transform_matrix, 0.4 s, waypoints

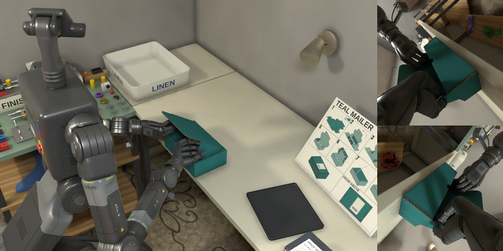R 446 -96 856, 100 -8 -2, 8 99 -7, 1, tips 16 29 124, 22 44 123, 6 45 125, -13 56 121, -27 62 109. L 442 95 855, 99 11 -2, -11 99 6, 0, tips 16 -32 123, 21 -44 124, 5 -45 124, -12 -55 120, -28 -49 110. Base. Camera -191 -1135 1894, 39 69 -60, 86 -51 -2
right matrix: -0.022 0.076 0.997 0.446 -0.073 0.994 -0.077 -0.096 -0.997 -0.074 -0.016 0.856; gripper: 0.001; thumb: 0.016 0.029 0.124; index: 0.022 0.044 0.123; middle: 0.006 0.045 0.125; ring: -0.013 0.056 0.121; little: -0.027 0.062 0.109
left matrix: -0.028 -0.110 0.993 0.442 0.057 0.992 0.112 0.095 -0.998 0.059 -0.022 0.855; gripper: 0.000; thumb: 0.016 -0.032 0.123; index: 0.021 -0.044 0.124; middle: 0.005 -0.045 0.124; ring: -0.012 -0.055 0.120; little: -0.028 -0.049 0.110
base: 0.000 0.000 0.000

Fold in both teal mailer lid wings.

right matrix: -0.024 0.078 0.997 0.446 -0.075 0.994 -0.080 -0.098 -0.997 -0.076 -0.018 0.855; gripper: 0.018; thumb: 0.016 0.026 0.124; index: 0.022 0.062 0.125; middle: 0.006 0.059 0.125; ring: -0.013 0.062 0.121; little: -0.027 0.067 0.109
left matrix: -0.030 -0.114 0.993 0.443 0.057 0.992 0.116 0.097 -0.998 0.060 -0.023 0.855; thumb: 0.020 -0.060 0.111; index: 0.018 -0.028 0.114; middle: 0.005 -0.038 0.120; ring: -0.012 -0.054 0.120
